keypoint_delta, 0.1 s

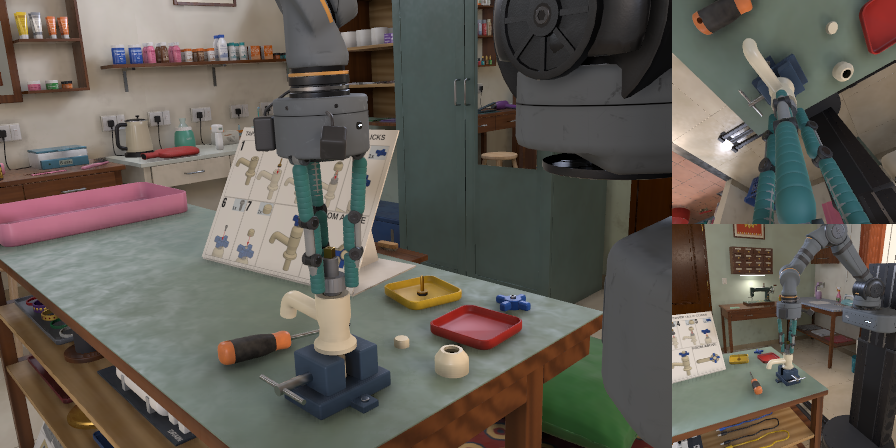R -18 218 652, 0 100 1, 63 0 78, 30. Base. Camera 365, -1 24 97, 100 6 0

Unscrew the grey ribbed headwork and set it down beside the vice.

R500500501525500496475501500
